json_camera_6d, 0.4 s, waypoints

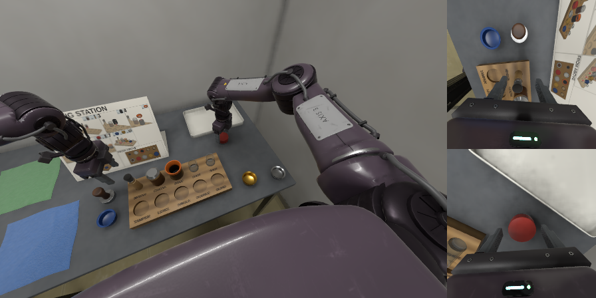R -5 -75 798, 0 58 81, 52 -69 50, 82. L -403 86 539, 0 58 82, -20 -80 57, 61. Base. Camera 657, 0 -58 -81
{"right": {"position": [-0.005, -0.075, 0.798], "rotation": [-0.855, -0.423, 0.300, 0.518, -0.694, 0.500], "gripper": 0.082}, "left": {"position": [-0.403, 0.086, 0.539], "rotation": [-0.979, 0.166, -0.116, -0.203, -0.800, 0.565], "gripper": 0.061}, "base": [0.000, 0.000, 0.000]}

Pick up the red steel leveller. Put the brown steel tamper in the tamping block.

{"right": {"position": [-0.006, -0.069, 0.806], "rotation": [-0.855, -0.425, 0.296, 0.518, -0.699, 0.493], "gripper": 0.079}, "left": {"position": [-0.484, 0.114, 0.527], "rotation": [-0.952, 0.248, -0.180, -0.306, -0.774, 0.554], "gripper": 0.061}, "base": [0.000, 0.000, 0.000]}
